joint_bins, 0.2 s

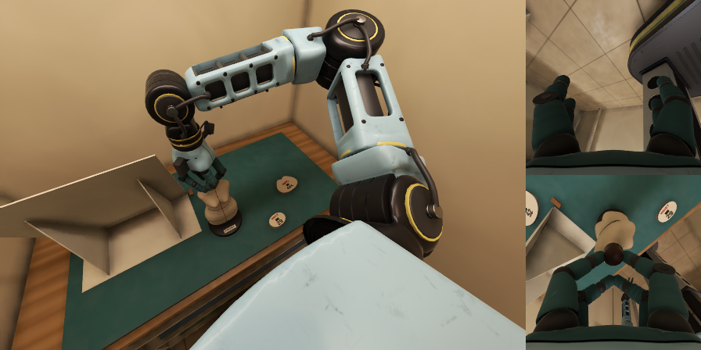R joints 123 45 -112 119 -69 82 37, 395 -145 1122, -1 0 -100, -87 -49 1, 17, tips 19 -16 130, 19 17 131, -19 5 126, -19 -5 126. L joints -7 19 -82 22 -83 21 -62, -78 289 505, -42 -12 -90, 62 -76 -19, 112, tips 19 66 131, 19 -66 131, -19 -66 131, -19 66 131. Torso joints 784. Base. Head -46 50. Camera 105 -55 1479, 44 -46 -77, -72 -70 0

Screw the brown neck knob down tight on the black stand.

128 128 128 127 128 128 127 6 128 128 128 128 128 128 128 128 128 128 128 128 128 127 129 127 129 128 127 255 128 128 128 128 128 128 128 128 128 128 128 128 128 128 128 128 128 128
